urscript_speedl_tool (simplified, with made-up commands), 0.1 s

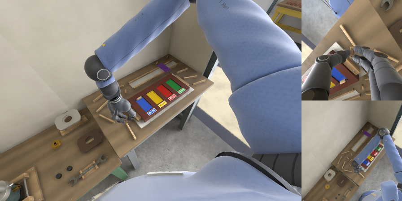R -139 645 353, 12 99 -1, -99 12 10, 5, tips 0 -14 176, 15 14 178, -15 13 178. Base. Head -13 53. Camera 743, 0 80 60, 100 0 0

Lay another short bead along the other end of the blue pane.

speedl(in_tool([-0.213, -0.159, 0.019, -0.02, 0.18, 1.42]), a=5)
rq_move(255)
set_thumb([0.000, 0.000, 0.000])
set_index([0.000, 0.000, 0.000])
set_middle([0.000, 0.000, 0.000])
set_base([0.000, 0.000, 0.00])
set_head([0.00, 0.00])
